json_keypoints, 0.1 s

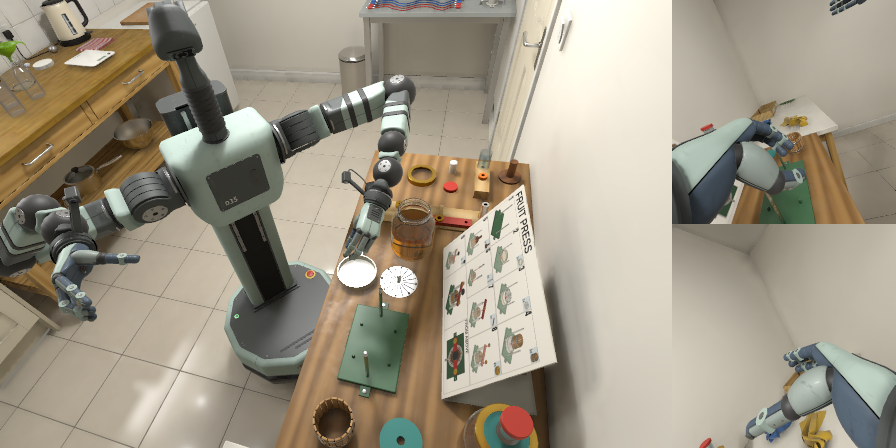R 452 -279 457, 72 69 -8, 69 -68 23, 81, tips 13 -10 103, 18 89 104, 3 90 105, -11 90 102. L 439 130 206, -3 -61 -79, -82 47 -34, 27, tips 13 -19 104, 20 -59 105, 5 -59 105, -8 -34 56. Base. Camera 920 -127 894, -61 29 -74, 53 84 -10
{"right": {"points": [366.0, -362.6, 467.3, 417.1, -245.0, 445.5, 486.6, -313.8, 468.9], "thumb": [12.5, -10.3, 103.3], "index": [17.8, 89.0, 104.3], "middle": [3.3, 89.6, 105.3], "ring": [-10.6, 89.9, 102.2]}, "left": {"points": [442.2, 203.6, 300.7, 419.6, 141.2, 197.9, 458.2, 118.9, 213.9], "thumb": [12.7, -19.3, 104.3], "index": [19.6, -59.1, 105.0], "middle": [5.4, -59.4, 104.8], "ring": [-8.5, -33.7, 55.8]}, "base": [0.0, 0.0, 0.000]}

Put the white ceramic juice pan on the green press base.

{"right": {"points": [366.0, -362.9, 467.2, 417.0, -245.2, 445.4, 486.5, -314.0, 469.0]}, "left": {"points": [441.8, 190.5, 281.9, 414.9, 143.0, 172.4, 450.2, 114.4, 186.5], "thumb": [12.8, -19.0, 104.3], "index": [19.6, -59.3, 105.1], "middle": [5.3, -59.6, 104.9], "ring": [-8.5, -33.6, 55.7]}, "base": [0.0, -0.1, 0.000]}
